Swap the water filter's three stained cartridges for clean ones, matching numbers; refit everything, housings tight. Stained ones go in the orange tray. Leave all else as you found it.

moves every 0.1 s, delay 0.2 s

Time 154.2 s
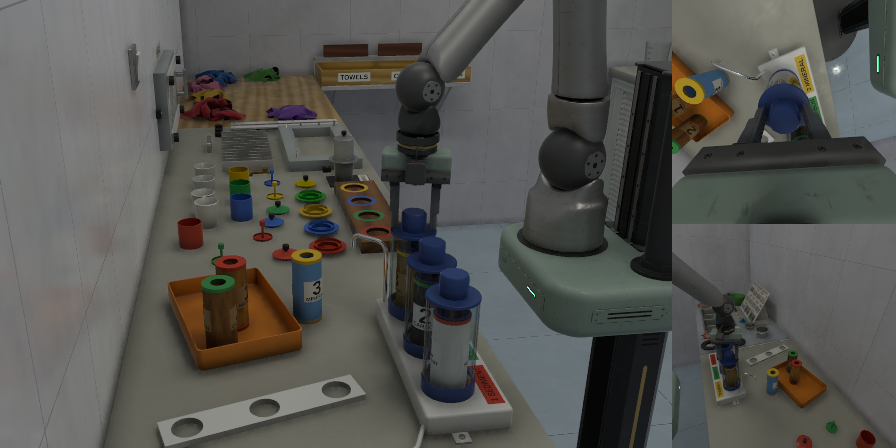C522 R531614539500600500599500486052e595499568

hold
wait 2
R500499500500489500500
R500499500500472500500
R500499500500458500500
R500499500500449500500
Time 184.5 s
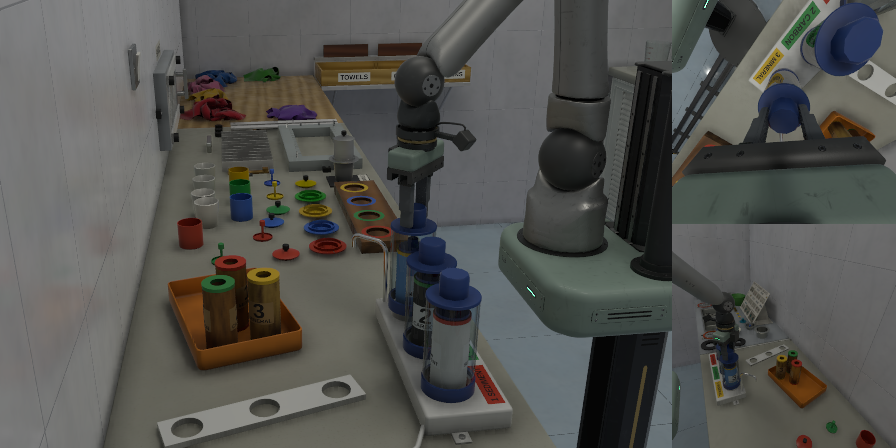C522 R531613539500600500443500418041e596499568

R500502500500549500500
R500502500500556500500
R500502500500559500500
R500502500500559500500
R500502500500559500500
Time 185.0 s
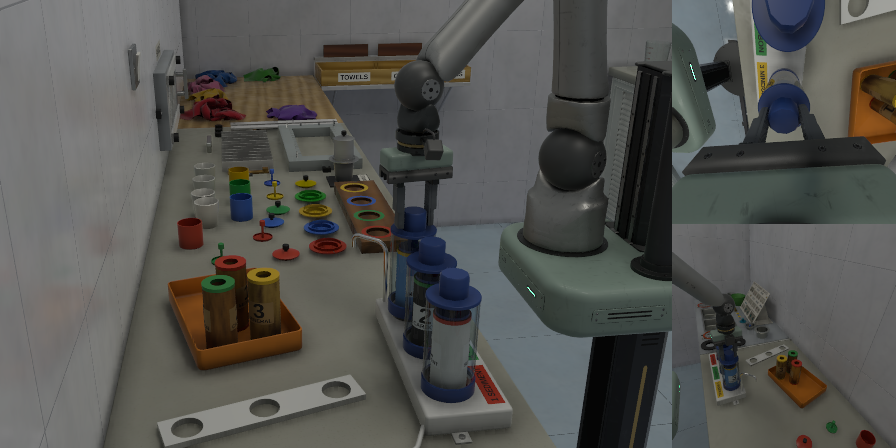C522 R531613539500600500401500484041e595499568

R500502500500559500500
R500502500500559500500
R500502500500559500500
R500502500500559500500
R500502500500560500500
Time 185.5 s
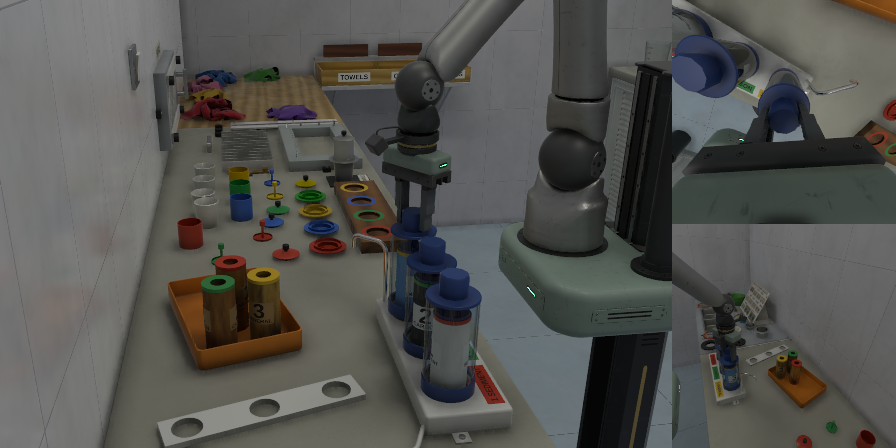C522 R531614539500600500451500587041e596499568

R500502500500560500500
R500502500500559500500
R500502500500559500500
R500502500500559500500
R500502500500559500500
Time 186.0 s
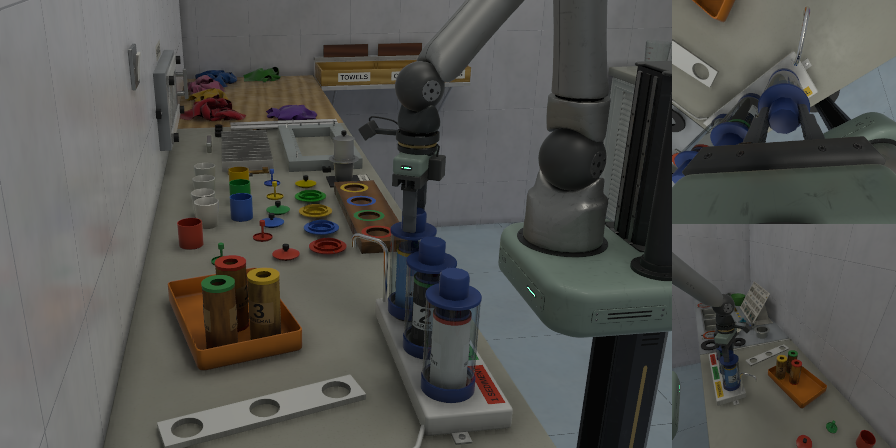C522 R531614539500600500557500582041e595499568

R500501500500558500500
R500501500500554500500
R500500500500545500500
R500500500500527500500
hold
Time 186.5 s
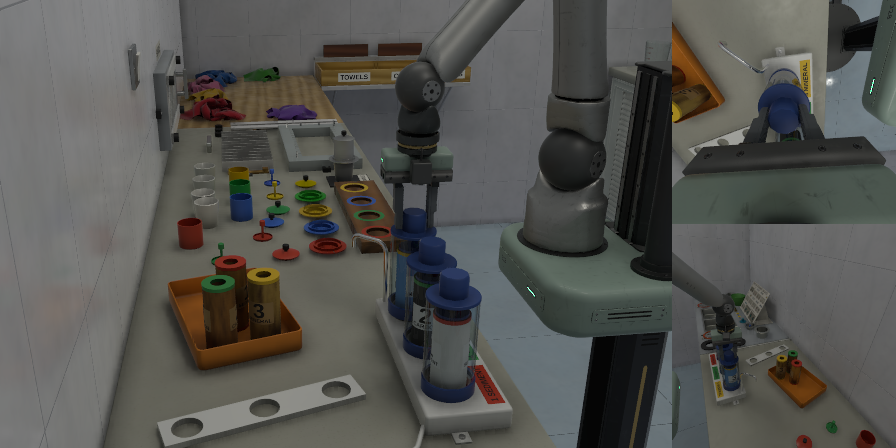C522 R531614539500600500600500494041e595499568

hold
hold
R500500500500500500511
hold
hold
hold
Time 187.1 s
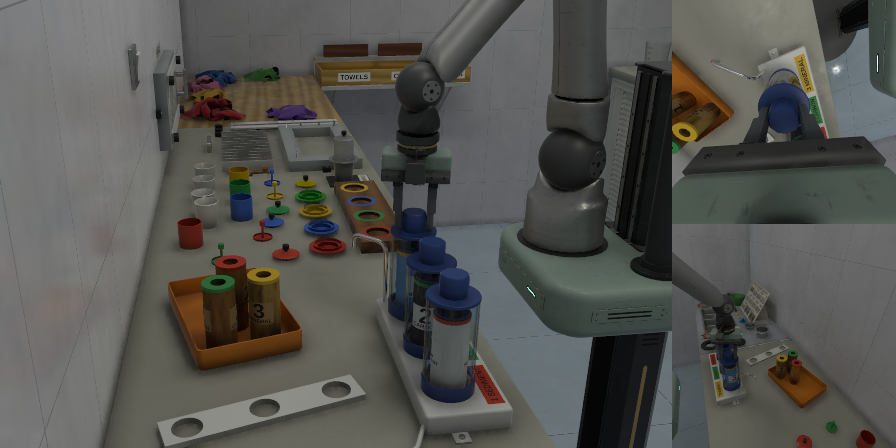C522 R531614539500600500599500486052e595499568

R500500500500490500500
R500500500500471500500
R500500500500456500500
R500500500500447500500
R500500500500443500500
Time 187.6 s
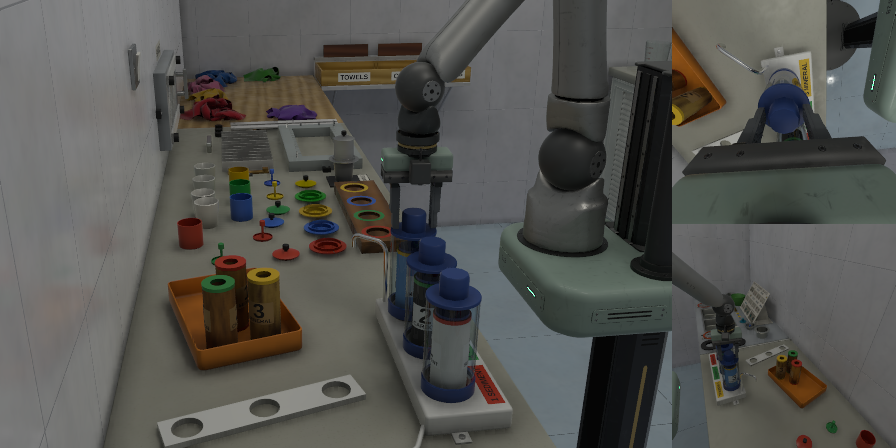C522 R531614539500600500597500525052e595499568

R500500500500441500500
R500500499500441500500
R500500499500441500500
R500500500500441500500
R500500501500441500500
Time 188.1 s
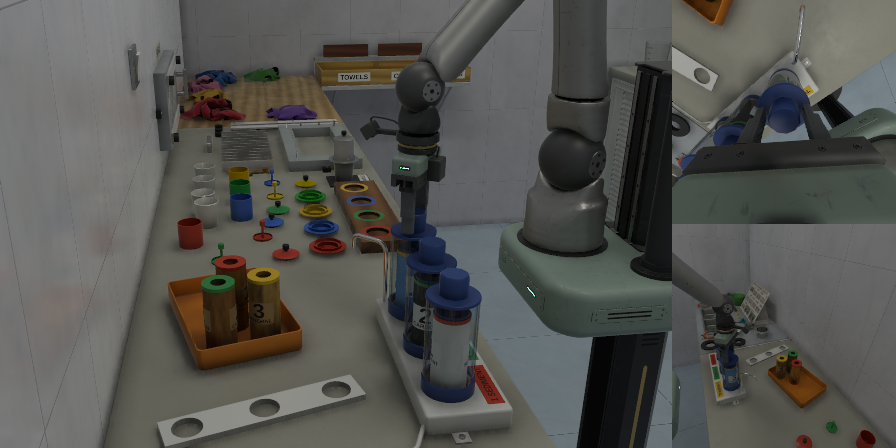C522 R531614539500600500521500598052e595499568

R500500501500442500500
R500500500501442500500
R500500500501441500500
R500500500500441500500
R500500500500441500500
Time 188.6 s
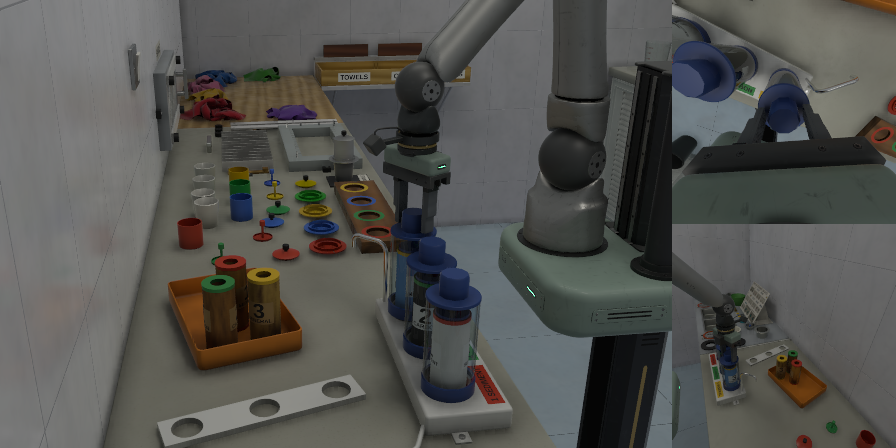C522 R531614539500600500422500562052e595499568

R500500500500441500500
R500500500500442500500
R500500500500442500500
R500500500500444500500
R500500500500449500500
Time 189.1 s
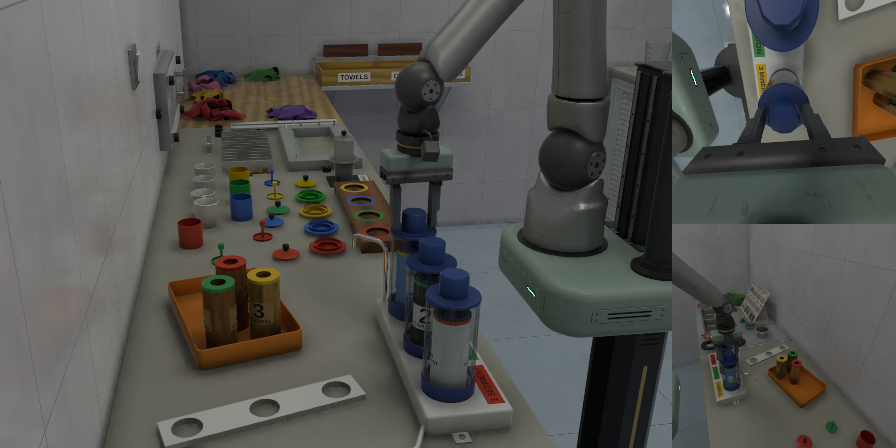C522 R531614539500600500409500457052e595499568

R500500500500464500500
R500500500500484500500
R500500500500496500500
hold
hold
